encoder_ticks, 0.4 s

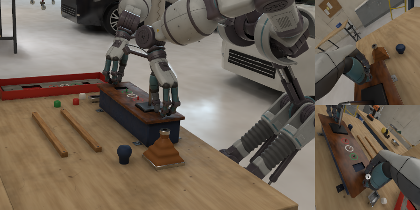R joints 146 41 -120 114 -100 37 -147, 710 -37 123, 1 0 -100, 69 72 1, 22, tips 22 36 153, 30 78 155, 5 79 154. L joints -20 135 41 113 96 -97 163, 641 358 123, 1 0 -100, 32 -95 0, 21, tips 22 -38 154, 30 -79 154, 5 -78 154. Torso joints 348. Base. Camera 1107 1714 606, -30 -90 -31, -95 30 6
3714,2517,680,3345,911,2465,371,22,22,36,153,30,78,155,5,79,154,1816,3585,2513,3331,3135,941,3908,21,22,-38,154,30,-79,154,5,-78,154,348,0,0,2048

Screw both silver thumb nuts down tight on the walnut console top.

3689,2523,717,3361,834,2530,498,19,22,37,153,30,76,155,5,78,154,1828,3575,2506,3359,3087,956,3851,3,23,-49,150,30,-73,153,6,-74,153,348,0,0,2048
